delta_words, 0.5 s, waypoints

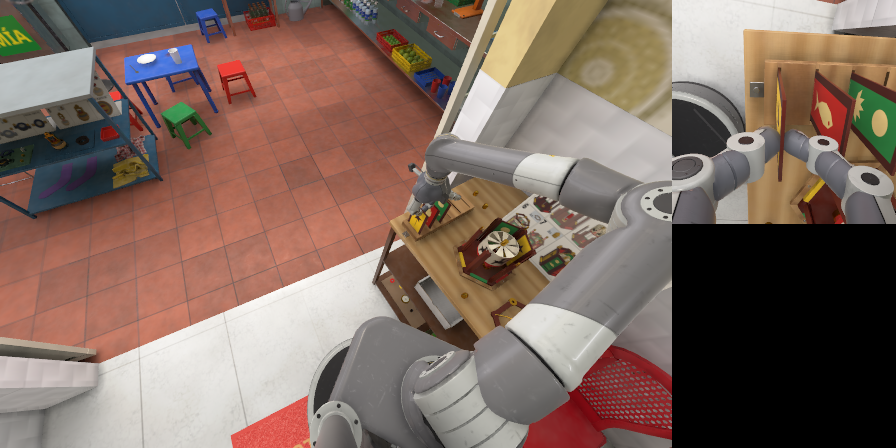R 299 762 516, 8 100 5, 87 -10 49, 0, tips 0 -14 176, 30 121 161, 0 8 178, -30 124 157. Base. Camera 925, 0 86 51, 100 1 0

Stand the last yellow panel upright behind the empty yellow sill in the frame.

R right 6 up 78 near 4 tipaway 1 cw 4 tipleft 1 open 1t500508497i500489509m500486494r500485512
